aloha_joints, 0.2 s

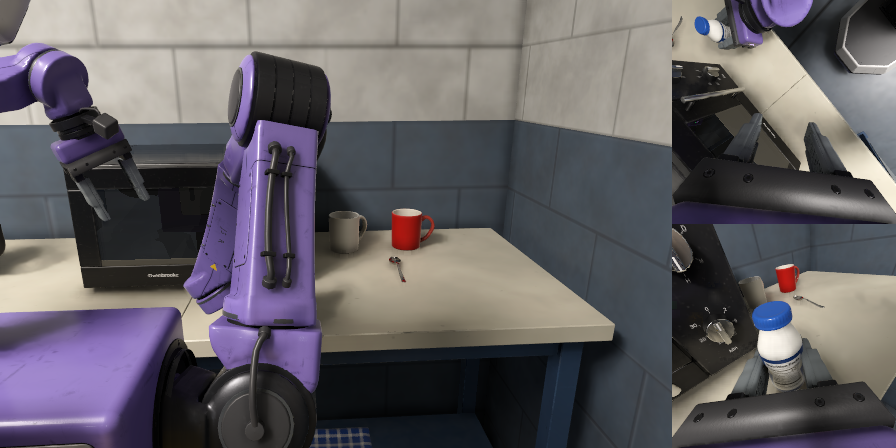R joints 160 6 20 133 39 79 124, 525 -267 75, 78 -55 -29, -58 -82 0, 43. L joints 142 24 74 87 106 97 -113, 465 9 239, 19 -28 -94, -56 75 -34, 58. Torso joints 604. Camera -300 -292 423, 96 -6 -29, -7 -100 0
[2.486, 0.420, 1.288, 1.511, 1.845, 1.691, -1.972, 0.62, 2.798, 0.104, 0.356, 2.317, 0.687, 1.371, 2.156, 0.45, 0.604]

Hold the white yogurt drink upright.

[2.464, 0.331, 1.258, 1.420, 1.827, 1.790, -2.215, 0.62, 2.773, 0.020, 0.526, 2.290, 0.750, 1.404, 2.147, 0.35, 0.604]
